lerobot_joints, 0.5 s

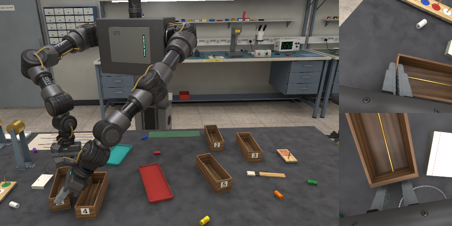R joints 80 8 -120 77 -54 -11 -52, 555 -104 22, 15 1 -99, 53 -84 7, 22. L joints 69 -1 -111 29 -20 20 -103, 729 5 46, 36 -56 -74, -84 -54 0, 3. Torso joints 831. Base. Camera 1261 596 635, -87 -31 -37, -33 94 -2
{"right_j1.pos": 79.8, "right_j2.pos": 8.0, "right_j3.pos": -120.4, "right_j4.pos": 76.9, "right_j5.pos": -53.6, "right_j6.pos": -11.0, "right_j7.pos": -52.1, "right_grip.pos": 20, "left_j1.pos": 68.5, "left_j2.pos": -0.7, "left_j3.pos": -110.9, "left_j4.pos": 28.6, "left_j5.pos": -20.3, "left_j6.pos": 19.8, "left_j7.pos": -102.7, "left_grip.pos": 2, "t1.pos": 831.0, "forward.pos": 0.0, "left.pos": 0.0, "turn_left.pos": 0.0}

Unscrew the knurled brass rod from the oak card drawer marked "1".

{"right_j1.pos": 75.0, "right_j2.pos": 17.7, "right_j3.pos": -114.0, "right_j4.pos": 65.5, "right_j5.pos": -42.2, "right_j6.pos": 19.3, "right_j7.pos": -67.8, "right_grip.pos": 0, "left_j1.pos": 68.5, "left_j2.pos": -0.7, "left_j3.pos": -110.9, "left_j4.pos": 28.6, "left_j5.pos": -20.2, "left_j6.pos": 19.9, "left_j7.pos": -102.7, "left_grip.pos": 0, "t1.pos": 831.0, "forward.pos": 0.0, "left.pos": 0.0, "turn_left.pos": 0.0}
